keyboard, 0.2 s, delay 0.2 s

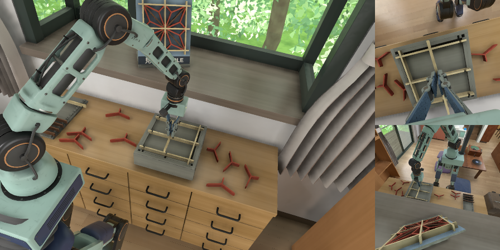R 22 784 762, -1 100 -1, -97 0 23, 5. Base. Camera 934, 8 69 72, 99 -12 0

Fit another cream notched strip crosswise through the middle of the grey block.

> f2 x5
